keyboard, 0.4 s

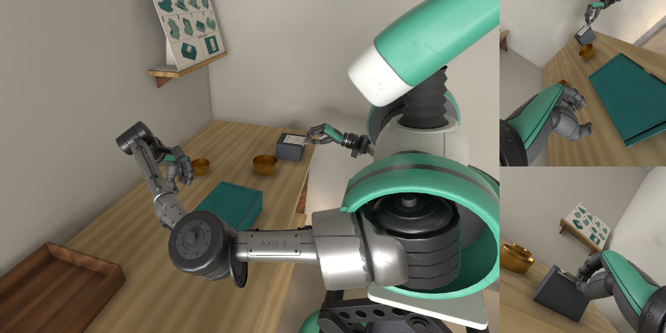R 248 543 1097, -82 49 29, -46 -87 15, 0, tips 15 41 123, 23 53 124, 6 52 125, -10 42 56, -22 42 51. L -204 471 666, 1 100 0, -43 0 -90, 35, tips 15 -22 124, 21 -72 125, 4 -72 126, -12 -72 122, -27 -75 109. Base. Camera 628, -1 52 85, 100 1 0

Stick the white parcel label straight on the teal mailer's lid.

R> d8 r46 s4
